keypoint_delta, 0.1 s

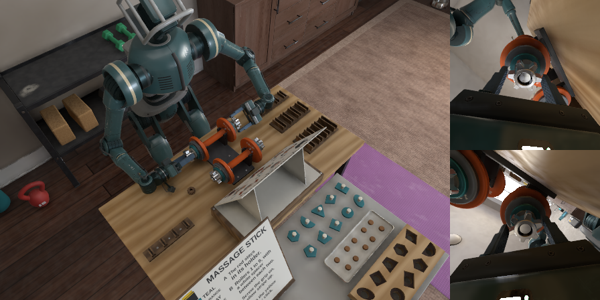R -190 1136 839, 75 1 67, -49 68 54, 68. L 21 1136 1027, -74 0 -67, 49 69 -54, 68. Base. Camera 1216, -2 79 61, 100 3 0

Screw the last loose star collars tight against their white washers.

R500500499476477529524524474 L500500501476523526524477472
